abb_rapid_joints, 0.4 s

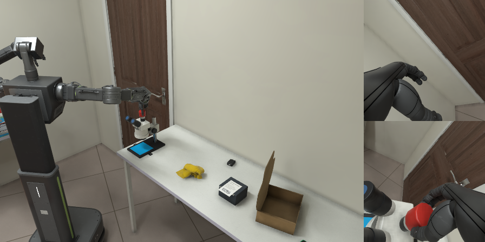R joints 69 118 -88 104 127 -45 -53, 305 -550 289, -1 0 -100, 93 36 -1, 36, tips 12 12 104, 20 61 105, 5 62 105, -9 36 47, -18 35 43. L joints 107 69 -74 123 72 -73 48, 502 232 551, 33 -7 -94, -93 16 -34, 64, tips 12 -1 105, 20 -78 105, 5 -78 106, -8 -33 55, -18 -33 49. Torso joints 852. Base. Camera -1392 -1048 1156, 87 12 -47, 13 -99 0
T_ROB_R: MoveAbsJ [68.6,118.2,-87.9,103.5,126.7,-44.7,-53.4], vmax, fine, tool0;
T_ROB_R: g_MoveTo 36.4;
T_ROB_R: Set_thumb [11.7,12.4,104.2];
T_ROB_R: Set_index [19.6,61.3,105.1];
T_ROB_R: Set_middle [4.9,61.6,105.0];
T_ROB_R: Set_ring [-8.9,35.9,47.2];
T_ROB_R: Set_little [-18.4,34.8,42.8];
T_ROB_L: MoveAbsJ [107.4,68.8,-74.2,122.7,72.4,-73.0,47.6], vmax, fine, tool0;
T_ROB_L: g_MoveTo 64.4;
T_ROB_L: Set_thumb [12.1,-0.8,104.6];
T_ROB_L: Set_index [20.1,-77.6,105.5];
T_ROB_L: Set_middle [5.2,-77.9,105.7];
T_ROB_L: Set_ring [-8.4,-33.4,55.2];
T_ROB_L: Set_little [-17.7,-33.3,49.4];
Set_torso [852.3];
Set_base [0.0,0.0,0.0];

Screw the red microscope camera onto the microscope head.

T_ROB_R: MoveAbsJ [35.8,126.3,-74.1,117.8,94.6,-13.4,14.1], vmax, fine, tool0;
T_ROB_R: g_MoveTo 21.4;
T_ROB_R: Set_thumb [14.9,38.8,97.2];
T_ROB_R: Set_index [18.3,47.9,102.4];
T_ROB_R: Set_middle [4.5,49.7,101.1];
T_ROB_R: Set_ring [-9.1,36.1,47.1];
T_ROB_R: Set_little [-17.8,34.0,43.6];
T_ROB_L: MoveAbsJ [107.5,68.8,-74.2,122.7,72.4,-73.1,47.7], vmax, fine, tool0;
T_ROB_L: g_MoveTo 64.5;
T_ROB_L: Set_thumb [12.1,-0.6,104.6];
T_ROB_L: Set_index [20.0,-77.2,105.4];
T_ROB_L: Set_middle [5.2,-78.0,105.7];
T_ROB_L: Set_little [-17.5,-33.3,49.5];
Set_base [0.0,-0.1,0.0];
